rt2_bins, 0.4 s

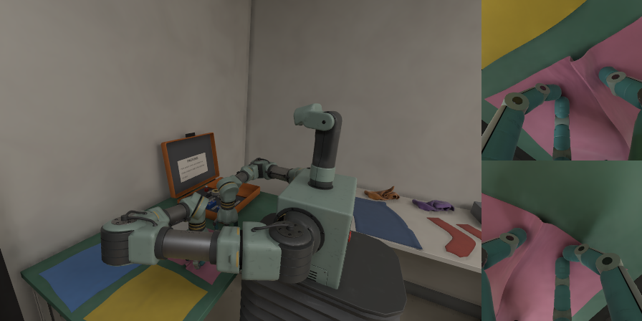R 389 -96 15, -2 0 -100, -100 4 2, 33, tips 0 -53 147, 9 5 146, -8 6 146. L 397 92 15, -2 0 -100, 100 -4 -2, 34, tips 0 55 146, 8 -5 147, -8 -4 146. Base. Camera -52 623 622, 46 -84 -28, -87 -48 4

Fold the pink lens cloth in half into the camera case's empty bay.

0 128 128 127 129 129 128 233 128 132 128 128 128 128 128 128 128 128 128 128 128 128 128 198 128 128 128 128 128 128 128 128 128 128 128 128
